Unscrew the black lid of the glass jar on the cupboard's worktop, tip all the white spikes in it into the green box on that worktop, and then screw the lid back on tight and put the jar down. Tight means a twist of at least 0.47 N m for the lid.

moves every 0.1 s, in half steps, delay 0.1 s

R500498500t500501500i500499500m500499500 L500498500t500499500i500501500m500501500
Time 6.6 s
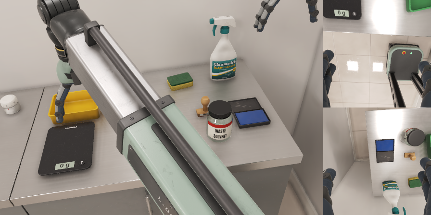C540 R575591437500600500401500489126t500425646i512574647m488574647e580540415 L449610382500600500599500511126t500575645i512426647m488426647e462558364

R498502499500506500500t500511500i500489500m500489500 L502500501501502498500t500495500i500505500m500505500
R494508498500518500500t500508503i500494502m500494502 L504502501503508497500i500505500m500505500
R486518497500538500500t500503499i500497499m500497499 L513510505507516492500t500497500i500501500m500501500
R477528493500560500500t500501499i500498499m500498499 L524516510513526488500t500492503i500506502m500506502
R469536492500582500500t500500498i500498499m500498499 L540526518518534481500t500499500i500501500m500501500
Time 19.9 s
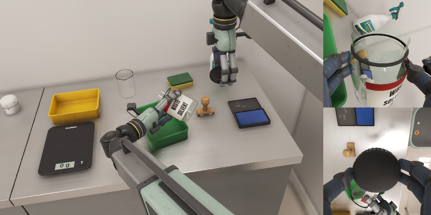C540 R532623428500600500517500401062t500458645i512538647m488537646e544568407 L495652433568507573530407480074t500548646i512456647m488456647e466640369

hold
hold
L500498500489498489500
L500498500477496476500
Rt500531493i500473493 L501498498461496457500
L501496498448494442500
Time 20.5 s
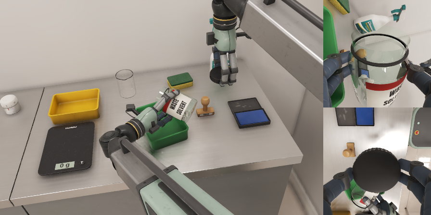C540 R532623428500600500517500401062t500458645i512538647m488537646e544568407 L495652433568507573524404487074t500548646i512456647m488456647e466640369

L501496498440494435500
L500496500435494431500
L502498501433494430500
L502498501433494430500
L503498499437492432500
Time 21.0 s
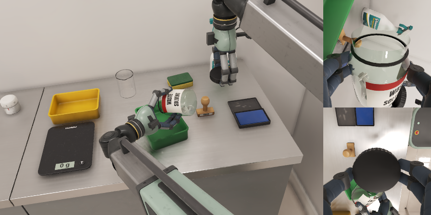C540 R532623428500600500517500401062t500458645i512538646m488537646e544568407 L495652433569507573478407530074t500548646i512456647m488456647e466640369

L501496498440492435500
L501496498446494442500
L500496500453496451500
L502498501465498462500
L503498499477498476500
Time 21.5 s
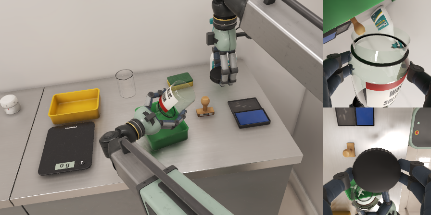C540 R532623428500600500517500401062t500458645i512538646m488537646e544568407 L495652433568507573439451562074t500548646i512456647m488456647e466640369

L503498499488498487500
hold
hold
hold
hold
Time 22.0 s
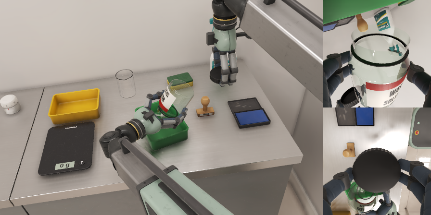C540 R532623428500600500517500401062t500458645i512538646m488537646e544568407 L495652433568507573435461565074t500548646i512456647m488456647e466640369

hold
hold
hold
hold
hold
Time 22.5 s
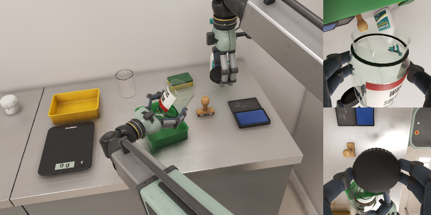C540 R532623428500600500517500401062t500458645i512538646m488537646e544568407 L495652433568507573435461565074t500548646i512456647m488456647e466640369

hold
L500496500502500501500
L500496500511502511500
L501498498523502524500
L501498498543504548500
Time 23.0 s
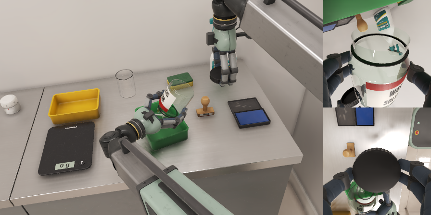C540 R532623428500600500517500401062t500458645i512538646m488537646e544568407 L495652433568507573436457564074t500548646i512456647m488456647e466640369

L503498499562506566500
L507496499577508583500
L513496499584510592500
L526496495587512600500
L540496492588512602500
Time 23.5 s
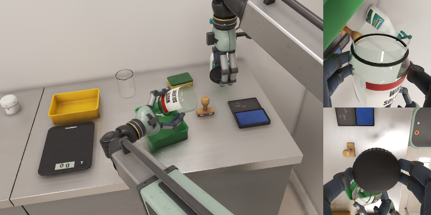C540 R532623428500600500517500401062t500458645i512538646m488537646e544568407 L496652433568507573471411536074t500548646i512456647m488456647e467640368

L556496490588514604500
L567498488585516605500
L576500487583518604500
L581504487579520603500
L583510486575522599500
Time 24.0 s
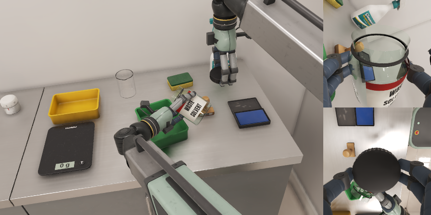C540 R532623428500600500517500401062t500458645i512538646m488537646e544568407 L507652431568513572545415473074t500548646i512456647m488456647e477636366

L583516486569522592500
R501500498504500501500 L579522486559520580500
R501506496506500500500 L572528488549518567500
R502520494508500501500 L563532489534514550500
R501536492510500502500 L551534490521510534500
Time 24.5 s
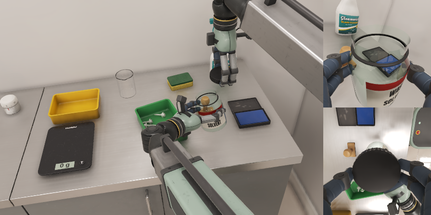C540 R532624428500600502517502401062t500458645i512538646m488537646e545569405 L526657428567524570574485435074t500548646i512456647m488456647e495635363

R502552490514500503500 L535536494510506519500
R502564490514500503500 L519534497
R504572491514500503500 L508532497500502504500
R503576493511500504500 L503526499
R502572494509500504500 L503520499
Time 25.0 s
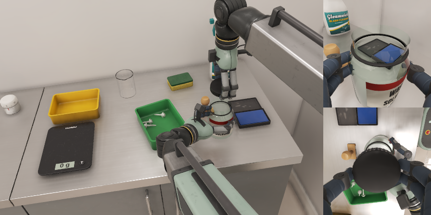C540 R533635426498599510516511402062t500458645i512538646m488537646e546579399 L532664427566527570573499431074t500548646i512456647m488456647e498639362

R500564496 L502512501
R500550496 L500506500
R501534498502500501500
R503518499
hold
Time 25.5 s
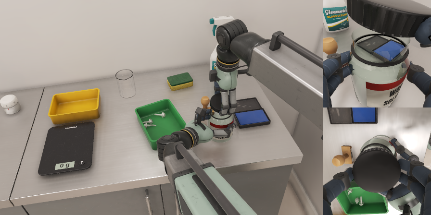C540 R533648426496599515516515402062t500458645i512538646m488537646e548590395 L532668427566528570573499431074t500548646i512456647m488456647e498641363

hold
R500498500
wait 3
R499508502497498501500
R499516502
R498516506
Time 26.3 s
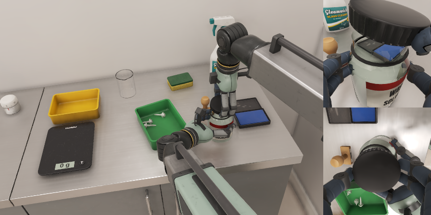C540 R533650426496599514517515403062t500458645i512538646m488537646e548591395 L532668427566528570573499431074t500548646i512456647m488456647e498641363

R499510508
R498502510
R498500510497500501500
R499502508492500499500
R499504508484500498500
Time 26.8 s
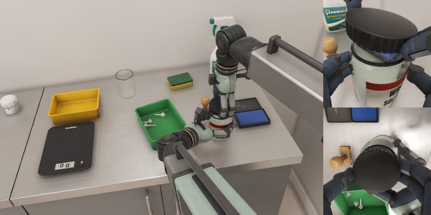C540 R532652427495599513517514402062t500458645i512538646m488537646e547593397 L532668427566528570573499431074t500548646i512456647m488456647e498641363

R500506506480500496500
R500506504480500496500 L503498499
R502508501484500498500
R501508498488500497500
R501508496494500500500
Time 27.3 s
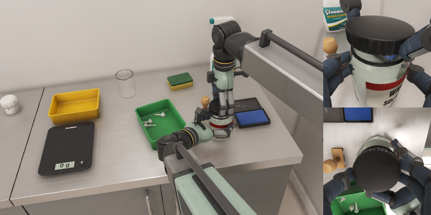C540 R532653428498600500517500401062t500458645i512538646m488537646e546594405 L532668427566528570573499431074t500548646i512456647m488456647e498641363

R500506496
hold
R501500498
hold
hold
R500500500500520500500
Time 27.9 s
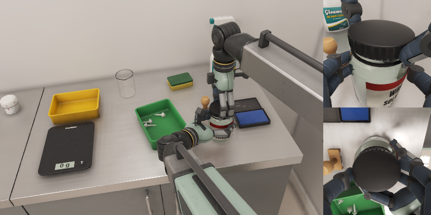C540 R532654427498600498517498401062t500458645i512538646m488537646e546595406 L532668427566528569573499431074t500548646i512456647m488456647e498641362

R500500500500542500500
R500500500500572500500
R500500500500596500500
R500500500500616500500
R500500500500626500500
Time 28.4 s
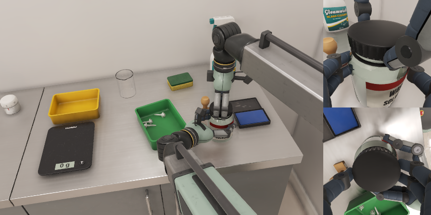C540 R532655428497600500464499407062t500458645i512538646m488537646e546595406 L532668427566528569572499431074t500548646i512456647m488456647e498641363

R500500500500632500500
R500500500500634500500
R500500500500634500500
R500500500499634502500
R500500500501634503500
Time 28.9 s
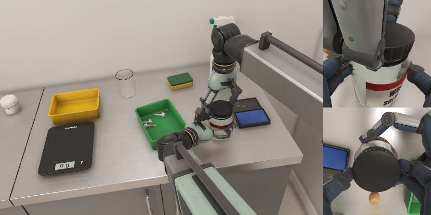C540 R532655428499600502405499469062t500458645i512538646m488537646e545595405 L532668427566528569572499431074t500548646i512456647m488456647e498641362

R500500500502636501500
R500500500500636500500
R502500501499634502500
R502502501499634502500
R502502501502634501500
